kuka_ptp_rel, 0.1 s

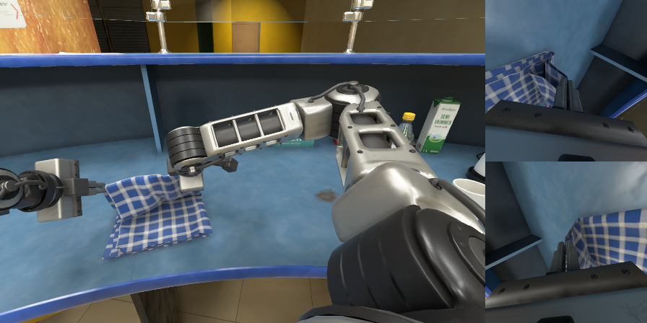R joints 119 69 -123 122 -133 83 7, 482 -390 121, 57 -48 -67, -52 43 -74, 4. L joints 85 -11 -86 41 -83 33 -95, 615 -223 119, 41 -74 -53, 43 -36 83, 2. Torso joints 256. Camera 93 -74 408, 52 -72 -46, -81 -58 0

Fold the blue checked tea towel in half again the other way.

R: PTP_REL {A1 -0.88, A2 0.29, A3 -0.38, A4 1.83, A5 -0.88, A6 0.77, A7 1.59}
R: GRIP(6.1)
L: PTP_REL {A1 -0.04, A2 2.26, A3 -1.41, A4 4.31, A5 -1.11, A6 -0.16, A7 3.21}
L: GRIP(0.1)
